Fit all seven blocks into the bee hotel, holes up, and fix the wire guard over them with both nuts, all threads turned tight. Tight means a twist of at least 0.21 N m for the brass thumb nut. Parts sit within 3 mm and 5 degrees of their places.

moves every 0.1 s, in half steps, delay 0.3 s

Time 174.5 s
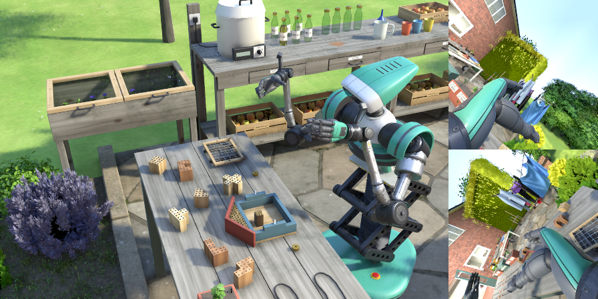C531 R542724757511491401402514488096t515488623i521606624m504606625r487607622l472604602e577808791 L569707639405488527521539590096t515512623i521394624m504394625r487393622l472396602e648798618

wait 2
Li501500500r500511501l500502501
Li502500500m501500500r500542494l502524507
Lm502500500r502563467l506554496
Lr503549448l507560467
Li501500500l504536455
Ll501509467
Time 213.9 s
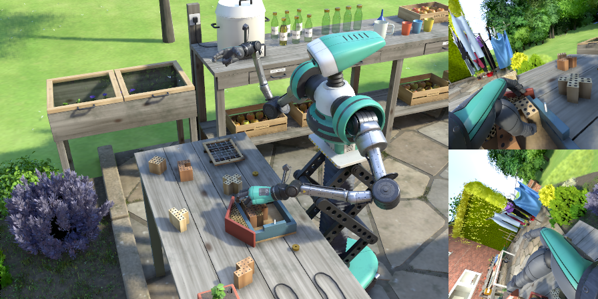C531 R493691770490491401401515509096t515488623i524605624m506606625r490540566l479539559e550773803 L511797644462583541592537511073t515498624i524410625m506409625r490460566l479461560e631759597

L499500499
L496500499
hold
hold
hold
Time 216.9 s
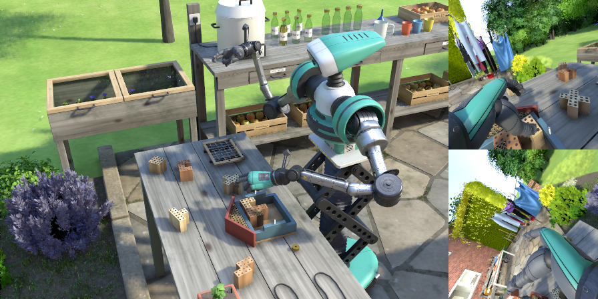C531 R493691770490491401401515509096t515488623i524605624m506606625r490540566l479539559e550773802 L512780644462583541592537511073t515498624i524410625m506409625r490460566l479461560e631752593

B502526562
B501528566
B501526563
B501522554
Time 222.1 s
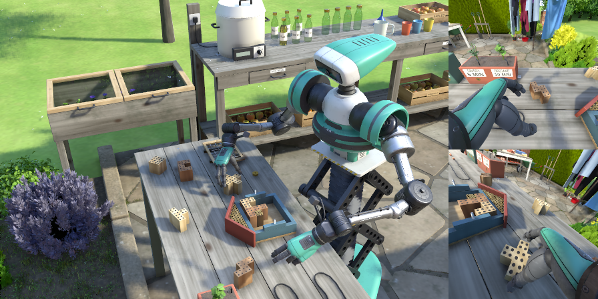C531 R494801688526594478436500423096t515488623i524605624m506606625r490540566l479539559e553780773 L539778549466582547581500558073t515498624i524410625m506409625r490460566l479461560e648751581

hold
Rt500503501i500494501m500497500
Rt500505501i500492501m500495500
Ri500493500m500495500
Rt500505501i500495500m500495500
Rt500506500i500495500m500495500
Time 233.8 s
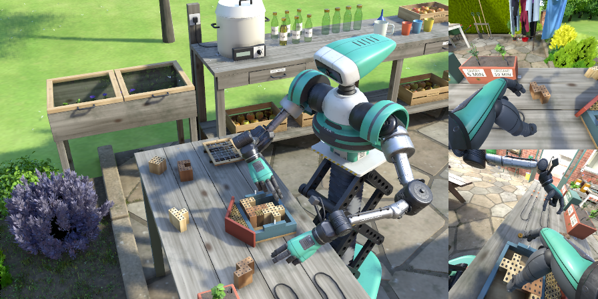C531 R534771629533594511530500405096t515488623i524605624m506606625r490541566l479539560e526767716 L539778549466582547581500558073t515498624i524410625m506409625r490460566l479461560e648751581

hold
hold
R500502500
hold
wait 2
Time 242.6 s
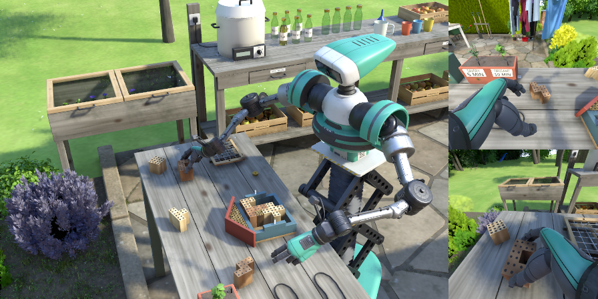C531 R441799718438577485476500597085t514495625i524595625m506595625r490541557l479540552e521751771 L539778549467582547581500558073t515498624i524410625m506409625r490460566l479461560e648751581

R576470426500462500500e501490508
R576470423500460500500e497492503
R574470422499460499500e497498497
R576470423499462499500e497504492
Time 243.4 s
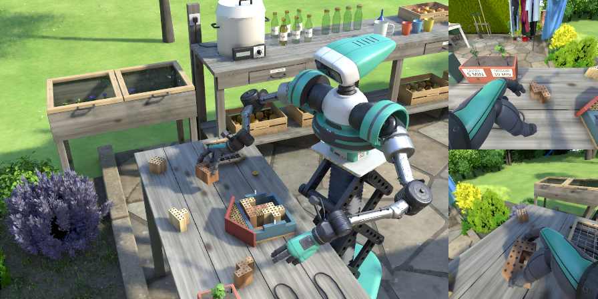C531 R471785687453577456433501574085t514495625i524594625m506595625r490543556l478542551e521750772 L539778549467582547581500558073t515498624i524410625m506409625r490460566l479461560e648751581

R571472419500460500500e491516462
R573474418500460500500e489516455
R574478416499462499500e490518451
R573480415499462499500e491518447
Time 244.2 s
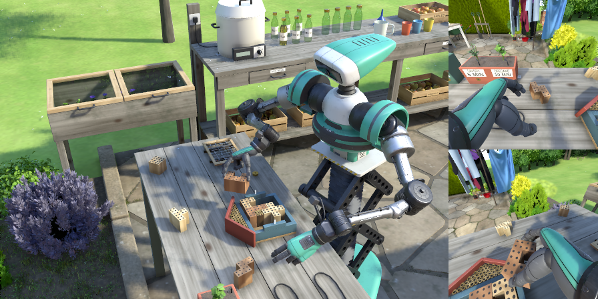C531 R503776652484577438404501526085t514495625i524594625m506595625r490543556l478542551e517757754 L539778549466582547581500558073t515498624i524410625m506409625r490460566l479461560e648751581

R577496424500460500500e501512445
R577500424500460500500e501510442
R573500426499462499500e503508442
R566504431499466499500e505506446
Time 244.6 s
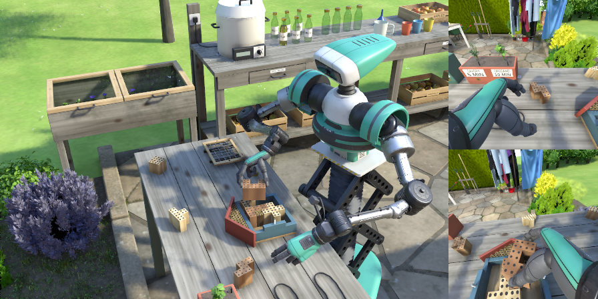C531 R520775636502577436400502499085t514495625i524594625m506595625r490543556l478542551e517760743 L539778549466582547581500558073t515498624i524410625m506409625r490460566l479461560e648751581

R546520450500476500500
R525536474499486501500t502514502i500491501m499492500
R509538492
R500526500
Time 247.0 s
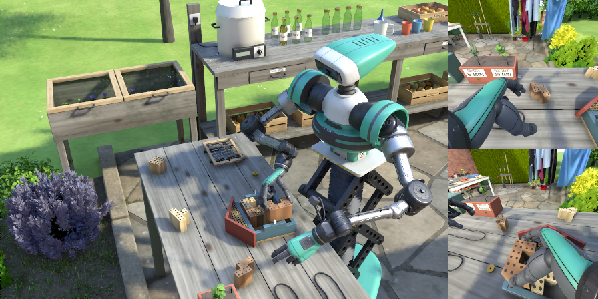C531 R537785620521575437405501469085t515495625i524594625m505595625r490543556l478542551e520765735 L539778549467582547581500558073t515498624i524410625m506409625r490460566l479461560e648751581

hold
hold
R501504501
R501512501
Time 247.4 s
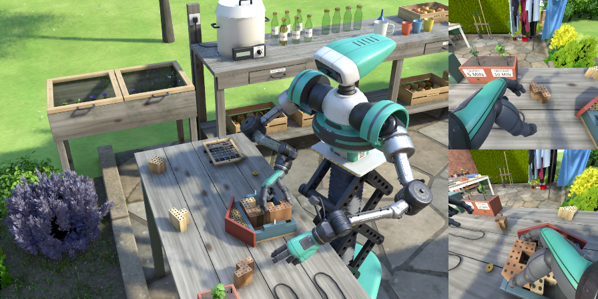C531 R537786620521575437405502469085t514495625i524594626m506595625r490543556l478542551e520766735 L539778549467582547581500558073t515498624i524410625m506409625r490460566l479461560e648751581

R501516501501500501500t502514502m499492500
R500514500e499498499
R500512500
R500514500
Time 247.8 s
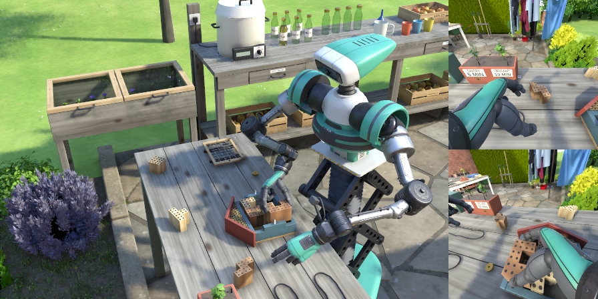C531 R537788620521575437405501470085t513495624i524594626m506595625r490543556l478542551e521767736 L539778549467582547581500558073t515498624i524410625m506409625r490460566l479461560e648751581

R501522501
R500526500
R500526500
R501522499
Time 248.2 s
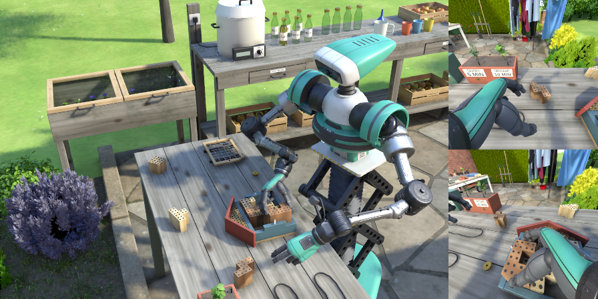C531 R537791620521576438405501469085t514494624i524594626m506595625r490543556l478542551e521767736 L539778549467582547581500558073t515498624i524410625m506409625r490460566l479461560e648751581

R501514501
hold
R500500500
hold
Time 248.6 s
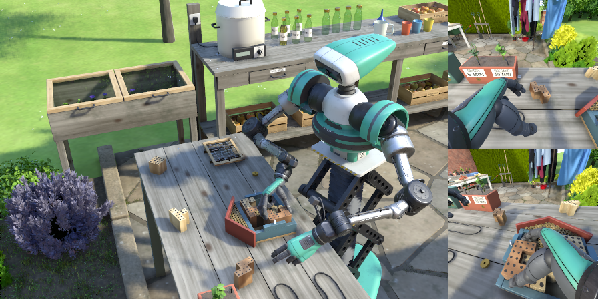C531 R537797620521576438405501470085t514494624i524594626m506595625r490543556l478542551e523769737 L539778549467582547581500558073t515498624i524410625m506409625r490460566l479461560e648751581

hold
hold
Rt501507501i500496500m500496500
Rt500499500i500499500m500499500
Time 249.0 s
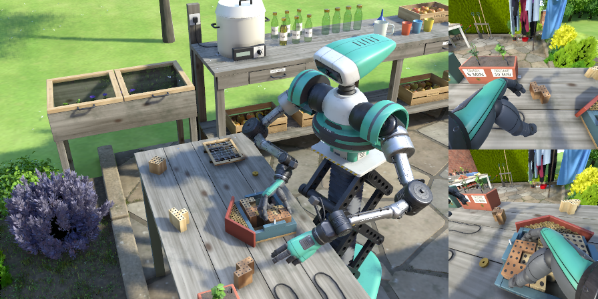C531 R537797620521576438405501469085t514494624i524594626m506595625r490543556l478542551e523769737 L539778549467582547581500558073t515498624i524410625m506409625r490460566l479461560e648751581

Ri500501500m500501500
Rt500499500i500502500m500502500
Rt500499500i500503500m500503500
Rt500497499i500503500m500503500
Rt501496499i500506500m500509500r500499504l500499504
Rl500499503
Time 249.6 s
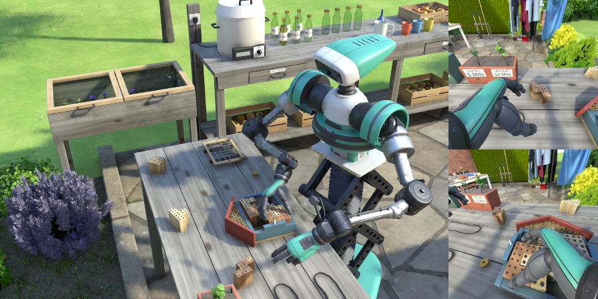C531 R537797620521576438405501469088t514492624i524596625m506596625r490543556l478542551e523769737 L539778549467582547581500558073t515498624i524410625m506409625r490460566l479461560e648751581

Ri500505499r500498506l501498505
Rm501502500r500499503l500500503
Rl500500503
Ri500501500r500500502l500500502
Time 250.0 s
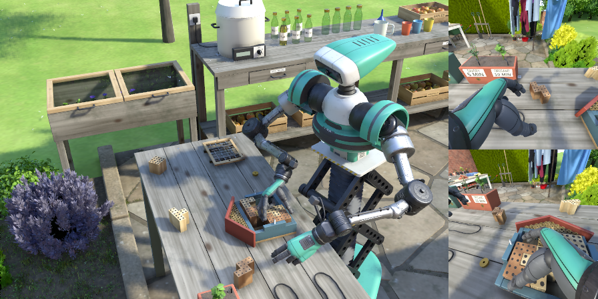C531 R537797620521576438405501469096t515488623i524602625m506605626r490542559l478541554e523769737 L539778549467582547581500558073t515498624i524410625m506409625r490460566l479461560e648751581

R500496500
R500488500r500500502l500500501
R500478500r500500502l501500501
R501466501r500500502e490486494
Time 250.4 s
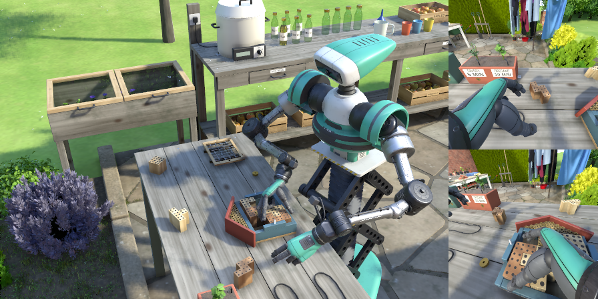C531 R537797620521576438405501469096t515488623i524605624m507606626r490541563l478540558e523769737 L539778549467582547581500558073t515498624i524410625m506409625r490460566l479461560e648751581

R501468501r500500502
Rl500499501
R500496500
hold
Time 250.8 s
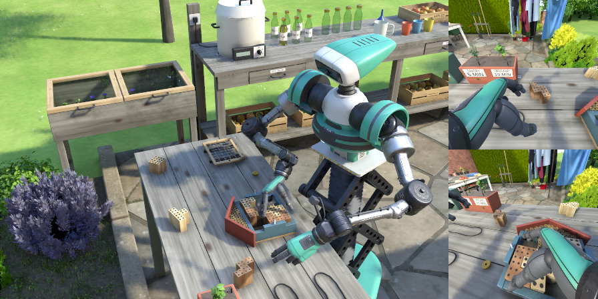C531 R538791620521575438405501469096t515488623i524605625m507606626r490540565l479540559e521766736 L539778549466582547581500558073t515498624i524410625m506409625r490460566l479461560e649751581

hold
Re510514501
Re531538504
Re549554505
Re560558505
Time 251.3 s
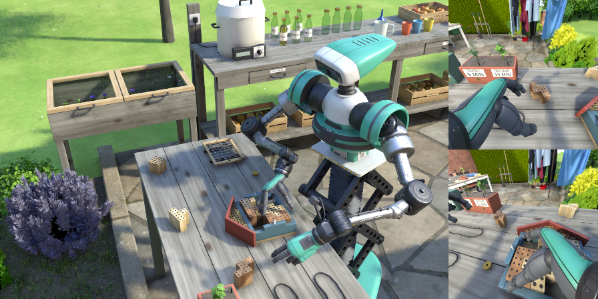C531 R537791620521576438405501470096t515488623i524605625m507606626r490540566l478539559e522767736 L539778549467582547581500558073t515498624i524410625m506409625r490460566l479461560e648751581

R500500500500502500500e565556502
R500500500e569554500
Re575550497
R500500500499500499500e578546494
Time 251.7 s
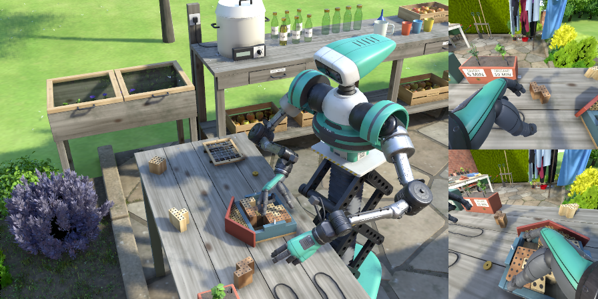C531 R538791620521576438405501469096t515488623i524605625m507606626r490540566l478539559e533779737 L539778549466582547581500558073t515498624i524410625m506409625r490460566l479461560e649751581

Re568536493
hold
hold
hold
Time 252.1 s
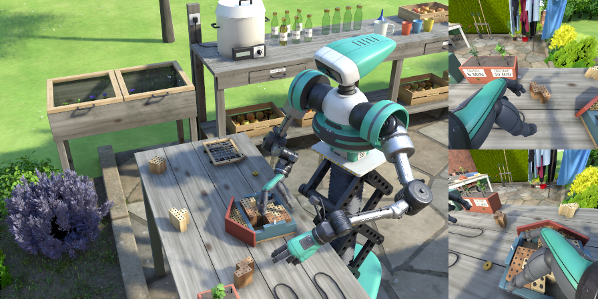C531 R538791620522575438405502469096t515488623i524605625m507606626r490540566l478539559e548788736 L539778550467582547581500558073t515498624i524410625m506409625r490460566l479461560e648752581

R499500501
hold
R495496506501502501500t500505501i499495501m500495500
R485492514t500511502i499489501m500489500
R465490531501506501500t500508501i500489500m500489500
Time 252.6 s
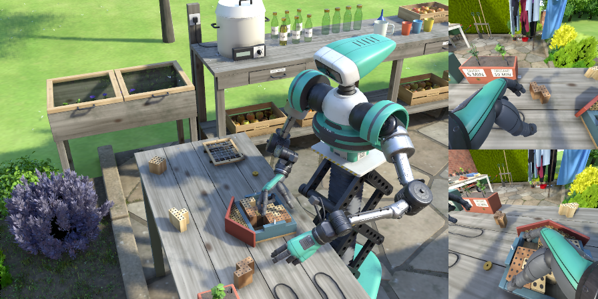C531 R537791620521575438405502470096t515488623i524605625m507606626r490540566l478539559e549788736 L539778549467582547581500558073t515498624i524410625m506409625r490460566l479461560e649751581

R441490552503510500500t500505500i500497500m500496500
R425490567503514500500t500503500i500498500m500496500
R417490573503516500500t500504500
R415492575504516501500t500504501m500498500
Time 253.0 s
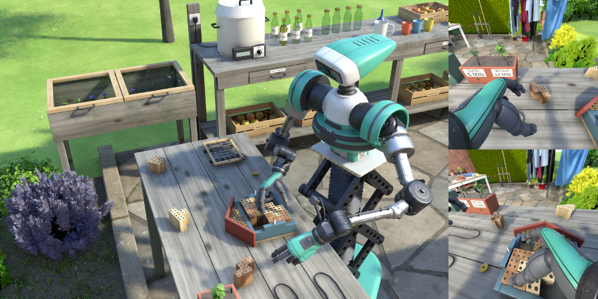C531 R532789624519576438404501473082t515498625i524593625m507595626r490540566l478539559e547788740 L539778549466582547581500558073t515498624i524410625m506409625r490460566l479461560e649752581

R414492573504516501500t500515500i500492500m500493499r500500498l500501498e480476559
R417494573504516501500t500501500i500499500m500499500r500499500l501500500e481474558
R415496575504516501500t500510499i500495500m500494499r500500498l501500499e485474556
R415498575504516501500t500493499i500504500m500503500r500500501l500500501e488476553
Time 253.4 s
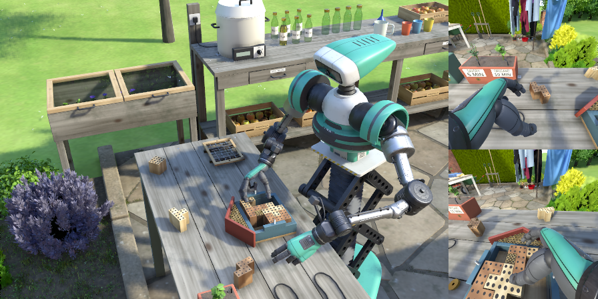C531 R515787639512578438401501483075t515502625i523592626m507592626r490540566l478539559e543784752 L539778550466582547581500558073t515498624i524410625m506409625r490460566l479461560e649751581

R414498573504516501500l500500501e490474550
R414500573503516500500e492472546
R414502573503516500500
R415504575504516501500
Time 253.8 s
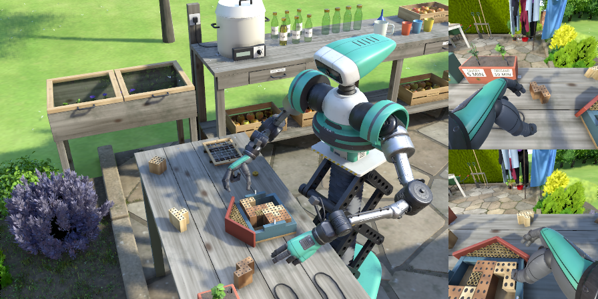C531 R497787655504579439400501495068t515507625i523590626m507590625r490540565l479539559e541779764 L539778550467582547581500558073t515498624i524410625m506409625r490460566l479461560e648751581

R417502573504516501500
R417504573506516500500
R414504573504516501500e490474526
R415504575503516500500
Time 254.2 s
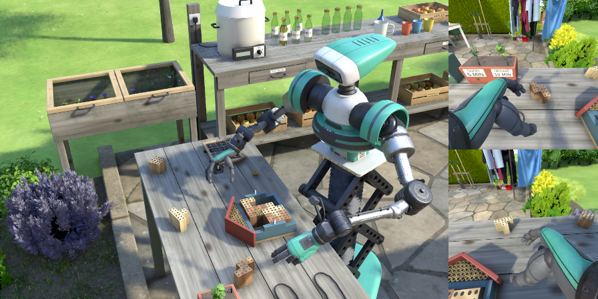C531 R479787670497581441400501506075t515502624i523592626m507592625r490540566l479539560e540773772 L539778550466582547581500558073t515498624i524410625m506409625r490460566l479461560e649751581

R417504573503516500500
R417504573506516500500
R414504573506516500500
R415502572503516500500
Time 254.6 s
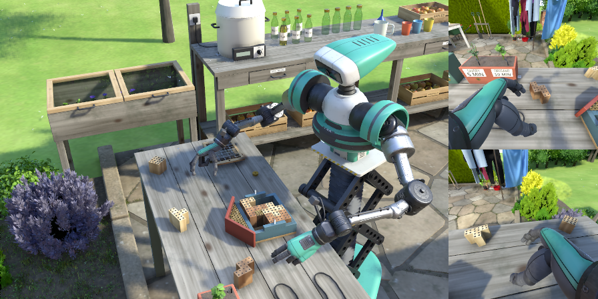C531 R461788685491582444401501517075t515502624i523592626m507592625r490540566l479539560e538768776 L539778549466582547581500558073t515498624i524410625m506409625r490460566l479461560e648751581

R415502572503516500500e480480501
R417504573506516500500
R415504572506516500500
R415504572504516501500
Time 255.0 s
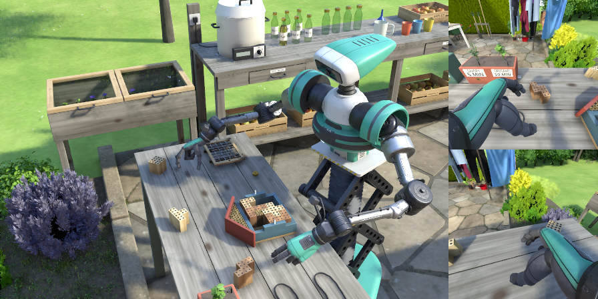C531 R443789701486584447404501528075t515502624i523592626m507592625r490540566l479539560e534765777 L539778549466582547581500558073t515498624i524410625m506409625r490460566l479461560e649751581

R415504572503516500500
R417504570504516498500
R419504567504514498500
R433502555504512501500
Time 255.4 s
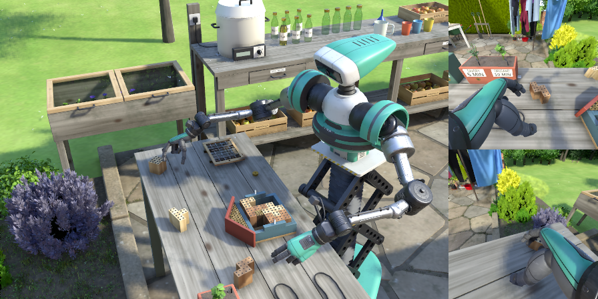C531 R425789716480585452408500538075t515502624i523592626m507592625r490540566l479539560e529762773 L539778549466582547581500558073t515498624i524410625m506409625r490460566l479461560e649751581

R454502537504510501500
R476500519
hold
R499500501
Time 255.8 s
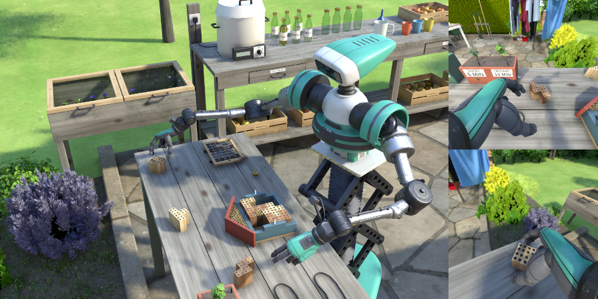C531 R409790730477587456412500547075t515502624i523592626m507592625r490540566l479539560e522758766 L539778550467582547581500558073t515498624i524410625m506409625r490460566l479461560e649751581

R500500500
hold
R499506501
R498518506497502500500
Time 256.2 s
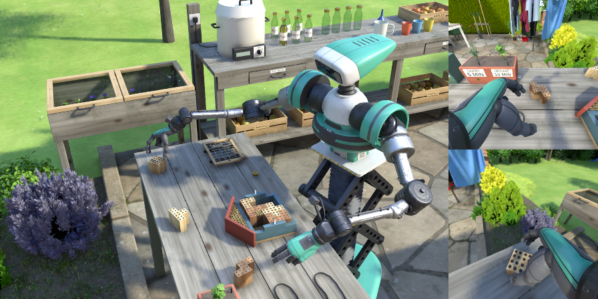C531 R407790732476587457412500548075t515502624i523592626m507592625r490540566l479539560e522758766 L539778549467582547581500558073t515498624i524410625m506409625r490460566l479461560e649751581

R498530506
R499540504
R501540501
R500532500
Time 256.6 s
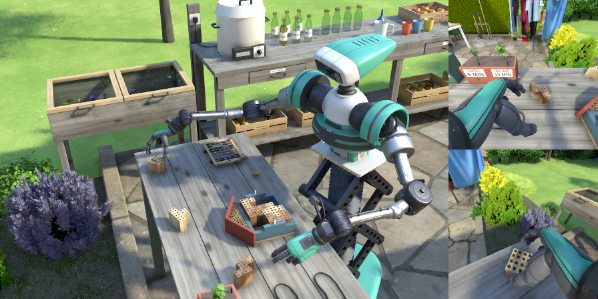C531 R407794732476586456413500549075t515502624i523592626m507592625r490540566l479539560e522759765 L539778549467582547581500558073t515498624i524410625m506409625r490460566l479461560e648751581

R500520500
hold
hold
hold
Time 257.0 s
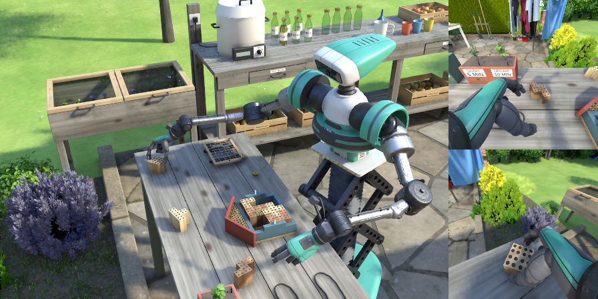C531 R406800732476586456413500549075t515502624i523592626m507592625r490540566l479539560e522761764 L539778550467582547581500558073t515498624i524410625m506409625r490460566l479461560e648751581

Rt500504500i500499500m500497500
Rt500506500i500497500m500495500
Rt500506500i500497500m500495500
Rt500505500i500497500m500495500
Rt500505500i500497500m500495500
Rt500505500i500497500m500495500
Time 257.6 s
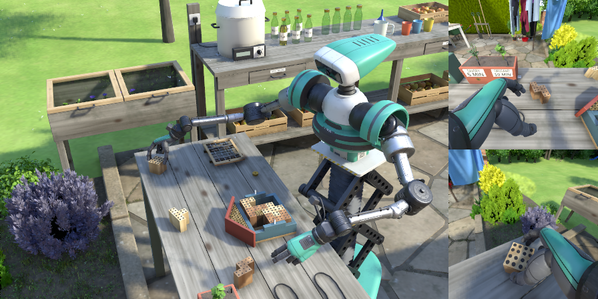C531 R407801733476586456413500549068t515506624i523590626m506588625r490540566l479539560e523761764 L539778549467582547581500558073t515498624i524410625m506409625r490460566l479461560e648751581

Rt500499500i500496500m500495500
Ri500496500m499500500
Ri500496500m500501500
Ri500496500
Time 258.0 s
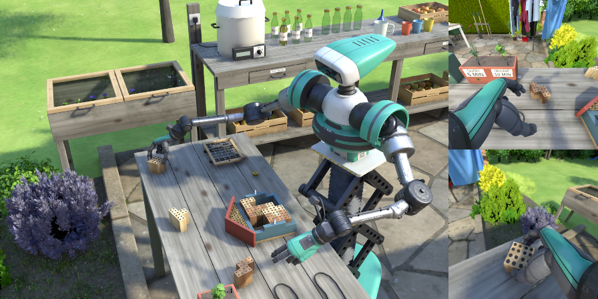C531 R406801733476586456413500549059t515509624i523585626m506582625r490540566l479539560e523761764 L539778549467582547581500558073t515498624i524410625m506409625r490460566l479461560e648751581

Ri500496500
Ri500496500
Rt500505500i500499500m500498500
Rt500511499i500497499m500495499r500500498l500500498
Rt501516499i500494499m500493499r500500497
Ri499492499r500500497l501500497
Rt501515499i499490499m500492499r500500497
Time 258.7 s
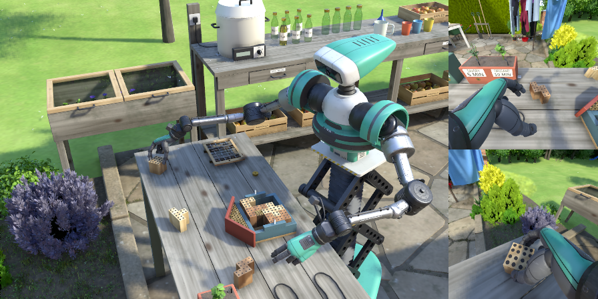C531 R406801733476586456413500549056t515510624i524581626m506582625r490540566l479539559e523761764 L539778549467582547581500558073t515498624i524410625m506409625r490460566l479461560e648751581

Rr500500497l501501497
Rr500500497
hold
Rr500500497l500500498
R500498500
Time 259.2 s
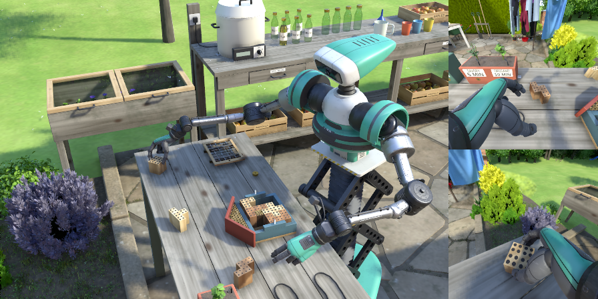C531 R406801733476586456413500549054t515511624i523580625m507581625r490540561l479540555e523761764 L539778550467582547581500558073t515498624i524410625m506409625r490460566l479461560e648751581

R501490499 L507500493
R507480495r499501498l500501498 L513500482
R525468477500496500500e509496524 L527500463
R545464455500490500500 L535498451
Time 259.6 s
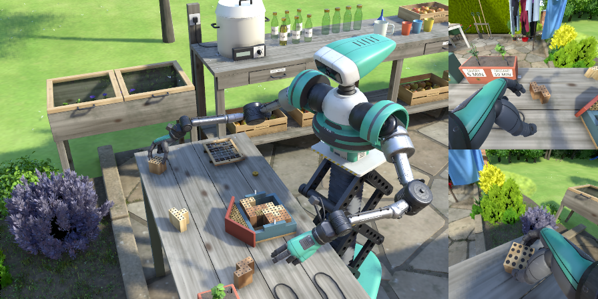C531 R407800732476586456413500549054t515511624i523580625m507581625r491540558l479540553e522761764 L539778549467582547581500558073t515498624i524410625m506409625r490460566l479461560e649751581

R561468437500486500500i500492499r500502499l500501499 L533498457
R572476425500484500500 L521500473
R576480420500484500500 L509500487
R579482420499482499500
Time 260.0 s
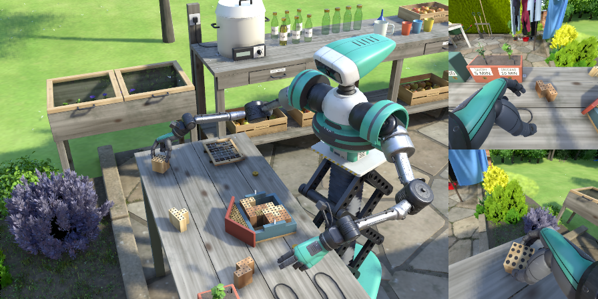C531 R415794724478587455410500544054t515511624i524580625m507580625r490541556l478541551e526761769 L545778541466582547581500558073t515498624i524410625m506409625r490460566l479461560e649750581

R579482420499482499500
R577482419499482499500e510506506
R577480419499482499500
R577482419500482500500
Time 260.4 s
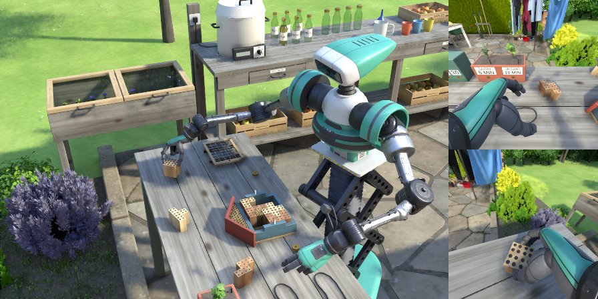C531 R431791707484587453406500533054t515511624i524580625m507580625r490542556l478542551e530764772 L546778539467582547581500558073t515498624i524410625m506409625r490460566l479461560e649750580

R577482419500482500500
R577482416499482499500
R576480417499484499500
R577480419499484499500e494512473
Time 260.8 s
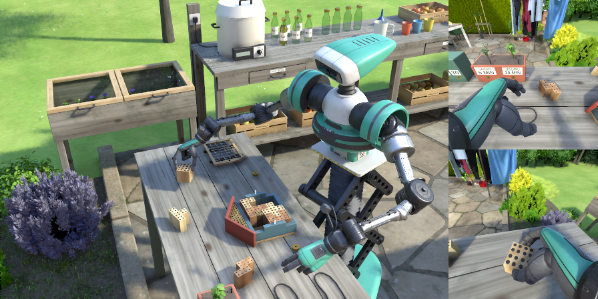C531 R447787690490587451402500521054t515511624i524580625m507580625r490542556l478542551e531766771 L546778539467582547581500558073t515498624i524410625m506409625r490460566l479461560e649750581

R577480419500482500500t502516499r500501500e492510469
R577482419500482500500e491514462
R577482419500482500500e492516455
R577484419500482497500e493516451
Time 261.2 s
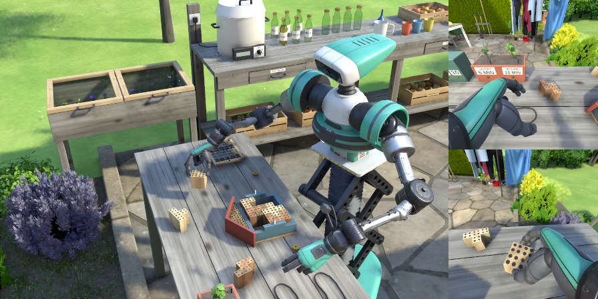C531 R463784673496586450400501510054t515511624i524580625m507580625r490543556l478542551e531769765 L546778539467582547581500558073t515498624i524410625m506409625r490460566l479461560e649750581

R577482419499484499500e494514444
R577484419500484500500e495514442
R577484419500482500500e496512438 L501500501
R577484419499482499500e497510434
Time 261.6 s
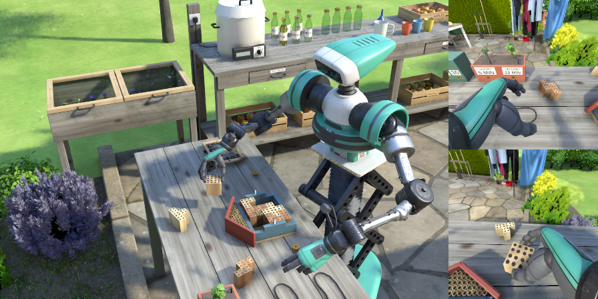C531 R479781656502586450400501498054t516511625i524580625m507580625r490543556l478542551e529772755 L546778539466582547581500558073t515498624i524410625m506409625r490460566l479461560e649750580

R577486419499482499500e500508433
R577488419500484500500e501506429
R577486419500484500500e504502426
R579488420499482499500e507502426
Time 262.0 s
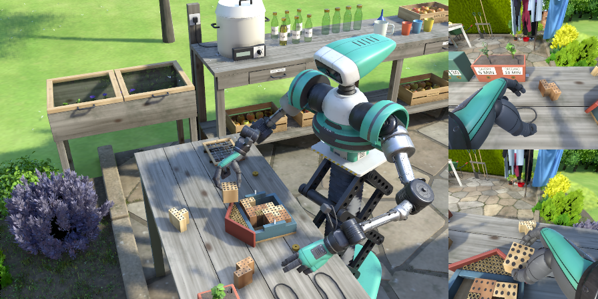C531 R496778639509586450401502485054t516511625i524580625m507580625r490543556l478542551e529775742 L546778539467582547581500558073t515498624i524410625m506409625r490460566l479461560e649750580

R576488420499482499500e510498429
R569494428500484500500e512496436
R551512449500490500500
R529532473500494500500
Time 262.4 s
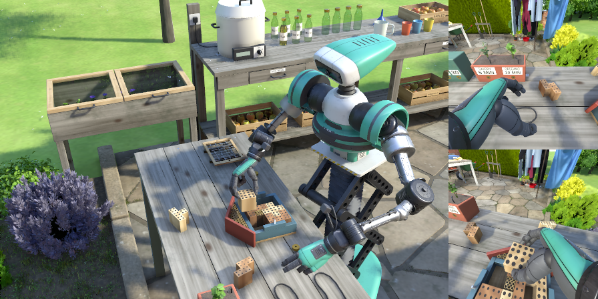C531 R512776622515586452404502473054t516511625i524580625m507580625r490543556l478542551e530775727 L546778539467582547581500558073t515498624i524410625m506409625r490460566l479461560e649750580

R512534489
R503524497
R500512500
hold
